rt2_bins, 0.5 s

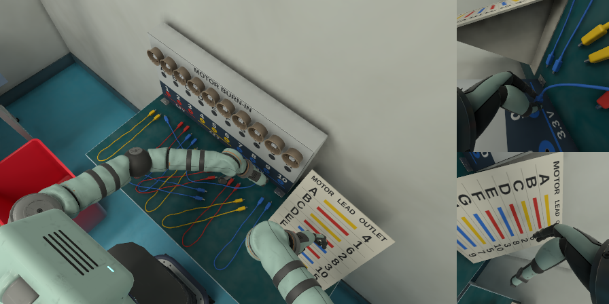R 460 -298 284, -10 -56 -82, 98 -18 0, 81, tips 13 -10 103, 18 89 104, 3 90 105. L 641 -39 65, 51 7 -86, -12 99 1, 1, tips 12 -29 104, 14 -49 106, 5 -38 53. Base. Camera 227 -186 1075, 36 27 -89, 66 -75 4

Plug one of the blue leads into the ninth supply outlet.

0 128 128 128 128 128 128 0 128 128 128 128 128 128 128 128 128 132 129 128 128 129 120 255 128 128 128 128 128 128 128 128 128 128 128 128
